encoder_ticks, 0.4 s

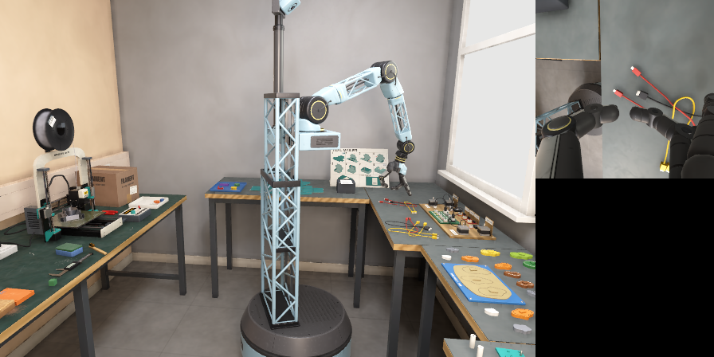R joints -16 62 0 96 24 34 15, 648 234 95, -22 17 -96, 91 -31 -26, 15, tips 0 -21 158, 30 125 157, 0 18 160, -30 122 159. Torso joints 739. Base. Camera -506 -1774 635, 19 96 -21, 98 -19 0
1866,2758,2049,3136,2317,2435,2213,15,0,-21,158,30,125,157,0,18,160,-30,122,159,739,0,0,2048

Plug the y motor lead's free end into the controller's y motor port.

1805,2758,1976,3152,2437,2460,2497,15,0,-20,158,30,125,157,0,19,160,-30,125,157,739,0,0,2048
